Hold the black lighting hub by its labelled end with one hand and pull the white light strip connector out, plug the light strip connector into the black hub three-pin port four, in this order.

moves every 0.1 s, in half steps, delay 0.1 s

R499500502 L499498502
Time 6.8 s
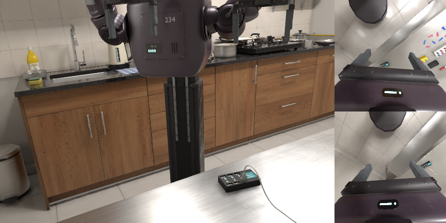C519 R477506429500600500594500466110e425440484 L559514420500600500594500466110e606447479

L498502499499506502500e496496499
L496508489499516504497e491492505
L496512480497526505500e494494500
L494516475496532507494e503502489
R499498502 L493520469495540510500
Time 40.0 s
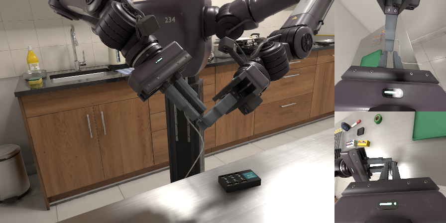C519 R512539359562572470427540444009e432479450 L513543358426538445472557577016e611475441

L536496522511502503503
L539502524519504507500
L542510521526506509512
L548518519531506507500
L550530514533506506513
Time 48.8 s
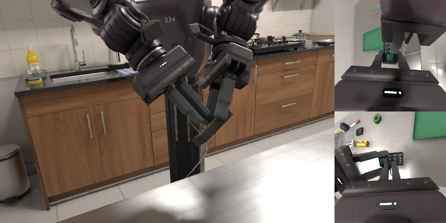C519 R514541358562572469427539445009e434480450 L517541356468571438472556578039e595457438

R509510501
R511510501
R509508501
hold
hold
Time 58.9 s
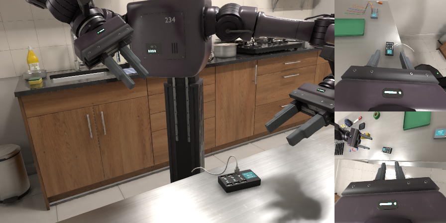C519 R485525376562572469427539445025e406469468 L551555367416550479476500597056e624514458

done
